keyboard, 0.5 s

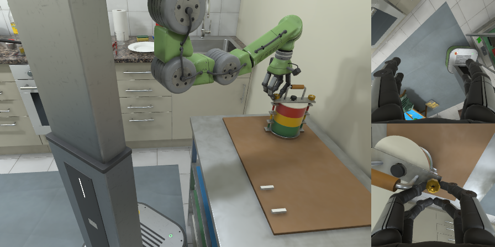R 373 440 895, 0 100 0, -90 0 -44, 22, tips 18 -19 147, 18 19 147, -18 7 143, -18 -7 143. L -450 434 1237, 0 100 0, 83 0 -55, 126, tips 18 74 147, 18 -74 147, -18 -74 147, -18 74 147. Base. Camera 629, 2 56 83, 100 -3 0

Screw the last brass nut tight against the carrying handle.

R> a9 s14 q56 z11 thumb 0 -9 -1 index 0 8 -1 middle 0 13 2 ring 0 -13 2
